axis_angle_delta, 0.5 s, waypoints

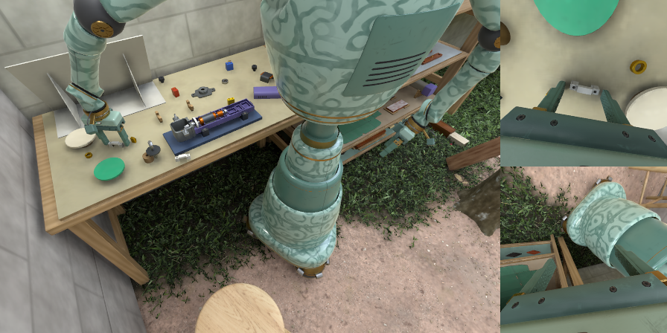R -23 -343 643, 11 44 -89, -53 78 32, 110. L 244 662 788, 1 0 -100, 43 91 0, 67. Base. Camera -512 427 1408, 60 -21 -77, -34 -94 -1

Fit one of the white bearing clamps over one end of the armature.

right position: 0.0 0.0 0.0
left position: 0.0 0.1 0.3; gripper: 4.3
